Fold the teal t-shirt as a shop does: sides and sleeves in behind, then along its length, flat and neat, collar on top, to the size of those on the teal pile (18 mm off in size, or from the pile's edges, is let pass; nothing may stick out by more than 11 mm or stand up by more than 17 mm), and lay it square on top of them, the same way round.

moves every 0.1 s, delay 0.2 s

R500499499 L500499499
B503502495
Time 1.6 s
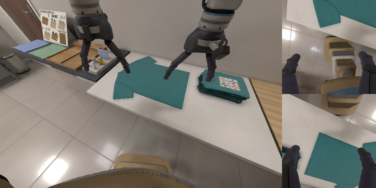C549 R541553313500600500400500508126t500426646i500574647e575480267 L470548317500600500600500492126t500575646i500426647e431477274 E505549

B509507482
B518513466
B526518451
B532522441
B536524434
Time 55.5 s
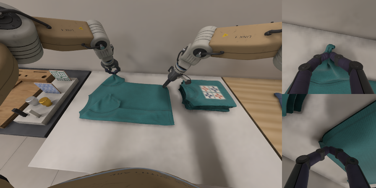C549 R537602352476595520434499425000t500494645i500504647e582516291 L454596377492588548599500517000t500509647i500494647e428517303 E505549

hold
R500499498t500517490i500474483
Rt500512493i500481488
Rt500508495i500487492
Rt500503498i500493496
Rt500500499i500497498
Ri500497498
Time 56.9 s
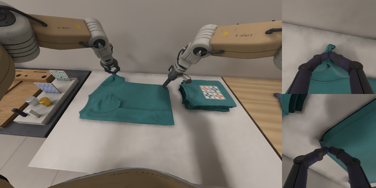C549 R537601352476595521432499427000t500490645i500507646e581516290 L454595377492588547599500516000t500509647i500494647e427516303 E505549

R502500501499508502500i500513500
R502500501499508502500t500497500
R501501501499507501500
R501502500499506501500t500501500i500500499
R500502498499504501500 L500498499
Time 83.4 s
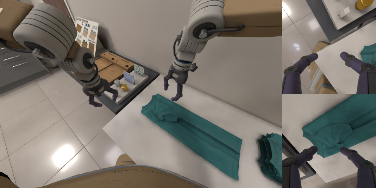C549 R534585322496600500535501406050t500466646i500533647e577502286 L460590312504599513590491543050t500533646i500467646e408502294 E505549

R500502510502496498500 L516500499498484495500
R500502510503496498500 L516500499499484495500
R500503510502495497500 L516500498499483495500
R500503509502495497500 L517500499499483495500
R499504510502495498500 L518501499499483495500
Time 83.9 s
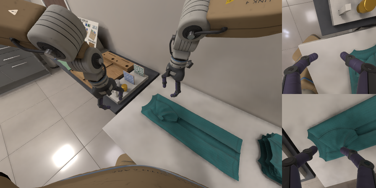C549 R534586328500600502542502409050t500466646i500533647e571503287 L469591312509599512572485568050t500533646i500467646e413503296 E505549

R499505510502495498500 L518502499498483495500
R500505509502496498500 L517501499498483495500
R499505509502495497500 L517501499499482495500
R498506509503495497500 L518502500499482495500
R498507508503495498500 L518503500499482495500
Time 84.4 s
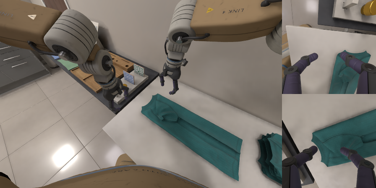C549 R534589334504600505550502414050t500466646i500533647e564506288 L478592312514598512545483588050t500533646i500467646e418506298 E505549

R498508508502495498500 L518503500499482495500
R498508507502496498500 L517503500498482495500e511504503
R498508507502496498500 L517504500498482494500
R498509506502495497500 L516505500499483495500
R498509505502495497500 L516505501499483495500
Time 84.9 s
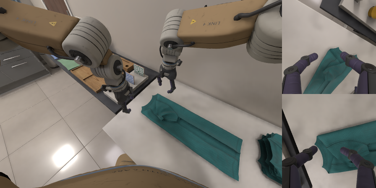C549 R533594340508599509558503419050t500466646i500533647e558509289 L488594313518597515511483598050t500533646i500467646e425509300 E505549

R498509504502495498500 L515505501499483495500
R498510503502495498500 L515506501499483495500
R498510502502496498500e493514503 L514507501499483495500
R498509502502496498500e494514503 L513508501499484495500
R498510502502496498500e494512502 L512508501499485495500
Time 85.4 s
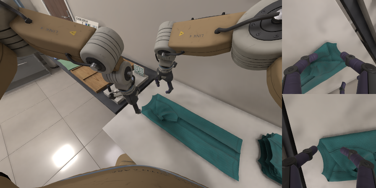C549 R531600343512599513566502425050t500466646i500533647e553514289 L496598314521596519477486596050t500533646i500467646e431513302 E505549

R498509501502496498500e494512502 L510509500499485496500
R499509500502496498500e495512502 L509510501499486496500
R500509499502496498500e497511502 L508510501499487496500
R499508499502496498500e495510501 L506510500499487496500
R499507499501496498500e496509501 L505510500499487496500
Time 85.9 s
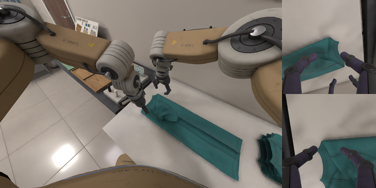C549 R530606345514598517571501430050t500466646i500533647e551520291 L503604315523594523449491586050t500533646i500467646e437518304 E505549

R499507499501497498500e496509501 L504509500500488497500
R500507499501497499500e497509501 L503509499500489497500
R500507499501497499500e498508501 L502509498499490497500
R500505498501498499500e499507501 L501508499499491497500
R500504498501498499500e499507501 L500507499500492498500
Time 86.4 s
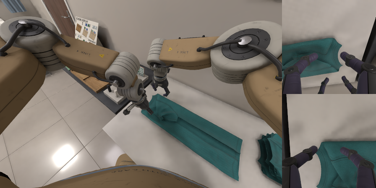C549 R530611346516597519576500435050t500466646i500533647e550524291 L505610316523593527430497571050t500533646i500467646e441524304 E505549

R500502498501499499500e499506501 L500503499500495499500
hold
hold
R501498499
hold
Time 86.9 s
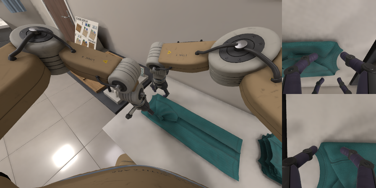C549 R529613346517596521578500437050t500466646i500533647e550525292 L505613316523593529422500563050t500533646i500467646e442527305 E505549

hold
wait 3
R500499497
hold
R501498498
hold
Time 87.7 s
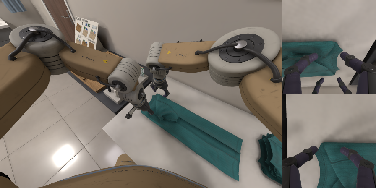C549 R529613346517596521578500437050t500466646i500533647e550525292 L505613316523593529422500563050t500533646i500467646e442527305 E505549

hold
hold
Re501511503
Re502517504
R501499498500500500500e501518503
Re499516502
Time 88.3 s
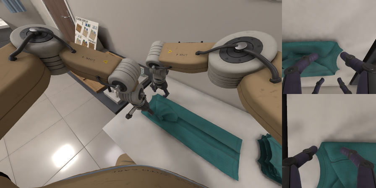C549 R529613346517596521578500437050t500466646i500533647e550527292 L506613316523593529422500563050t500533646i500467646e442527305 E505549

R501499498e499515500
R501501498 L500500498500500499500
R501503498501500499500 L500503499
R500504498502500498500 L499505499501500499500
R500505498502500498500 L499506499501500499500
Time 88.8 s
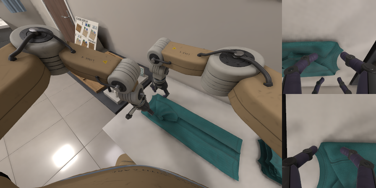C549 R529613346517596521578500437050t500466646i500533647e551534293 L506613316524593529422501563050t500533646i500467646e441527305 E505549

R500506498501500498500 L500506499500500499500
R500507498501500498500e492503497 L500506499500500498500
R500507498502500498500e493503499 L499506499
R500505498502500498500e495505498 L499506499501500498500
R500505498502500498500e494506498 L500505499
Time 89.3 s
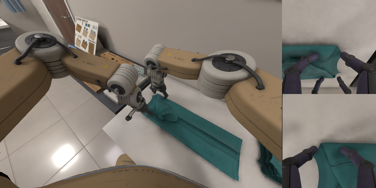C549 R529617346521595524578499437050t500466646i500533647e549536292 L505617316526592529422502563050t500533646i500467646e440530305 E505549

R500504498e495506499 L500504499
L500503499
R501502499500500500500 L500502499500500500500
Ri500500501 Li500499501
hold
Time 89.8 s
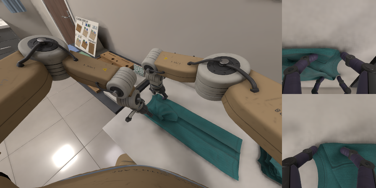C549 R529619346524594526578498437050t500466646i500533646e547537292 L505619317528591530422503563050t500533646i500467646e439533306 E505549

Rt500503500i500497501 Lt500497501i500502501
R501502498t500505500i500496501 L501502498t500496501i500504501
R502502497 L502502497t500495500
R503502497t500505500i500496500 L503502497t500494500i500505500
R503502497t500505500i500496500 L503503497i500505500
R503502497i500496500 L503502496t500495500i500505500
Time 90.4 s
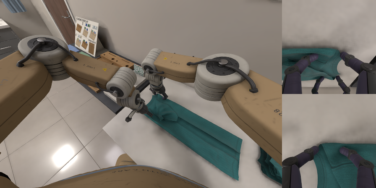C549 R530619346524593526578497437045t500470646i500531646e547538292 L506619316528591530422503563047t500532647i500469647e439533306 E505549

R503502496t500505500i500501501e506497501 L503502496t500494500i500505500
R504502496t500505500e504496502 L503503496i500505500
R504502496t500505500e504496501 L503503496t500494499i500505500
R504502496t500505500 L504503496t500494499
R504502496t500505500 L504503496i500504500
